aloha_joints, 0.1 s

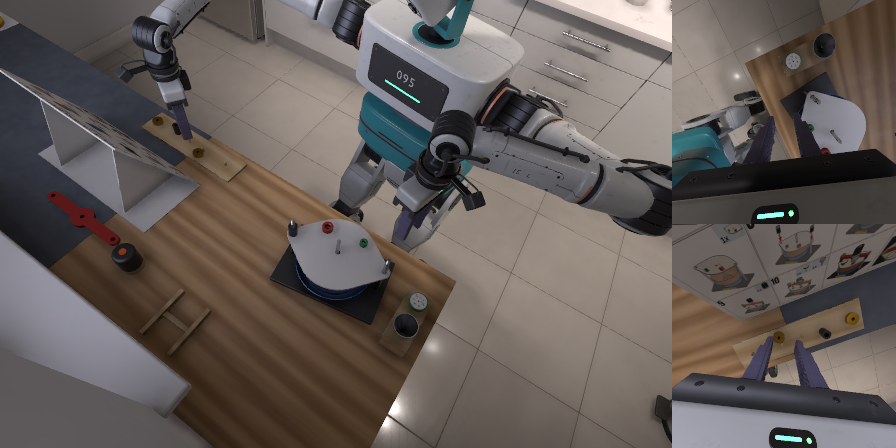R joints 120 62 -124 87 -76 83 40, 483 -419 905, 0 0 -100, -34 -94 0, 40. L joints 126 53 -104 122 116 -92 -28, 350 209 997, 0 0 -100, 100 -8 0, 34. Torso joints 299. Base. Camera 792 345 1647, -44 -32 -84, -69 72 8
[2.194, 0.931, -1.812, 2.132, 2.025, -1.604, -0.484, 0.26, 2.087, 1.076, -2.166, 1.517, -1.323, 1.454, 0.702, 0.31, 0.299, 0.000, 0.000, 0.000]

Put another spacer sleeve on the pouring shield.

[2.196, 0.930, -1.812, 2.131, 2.026, -1.606, -0.484, 0.26, 2.072, 1.162, -2.153, 1.466, -1.368, 1.472, 0.703, 0.31, 0.298, 0.000, 0.000, 0.000]
